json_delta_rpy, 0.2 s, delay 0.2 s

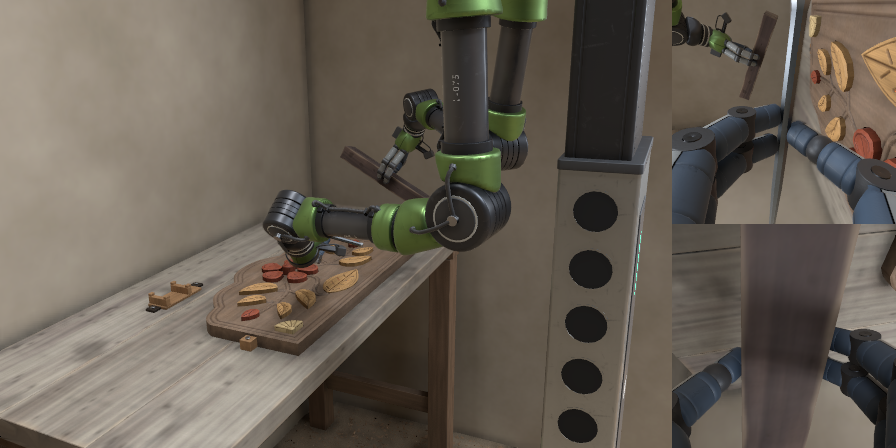R 495 -519 145, 47 16 -87, -7 99 15, 45, tips 0 -32 145, 12 32 145, -12 28 146. L 423 -21 129, 13 -98 -15, 15 17 -97, 2, tips 0 10 145, 12 -9 147, -12 -10 146. Base. Camera -220 1141 560, 45 -84 -29, -89 -46 -3

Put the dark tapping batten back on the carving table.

{"right": {"position": {"x": -0.4, "y": -26.9, "z": -18.0}, "rotation": {"roll": -2.3, "pitch": 8.0, "yaw": 3.2}, "grip": 0.24}, "left": {"position": {"x": 7.0, "y": 9.8, "z": -3.7}, "rotation": {"roll": 8.4, "pitch": -8.1, "yaw": -7.3}, "grip": 0.00, "index": {"index_x": 0.0, "index_y": 1.1, "index_z": -1.0}}}
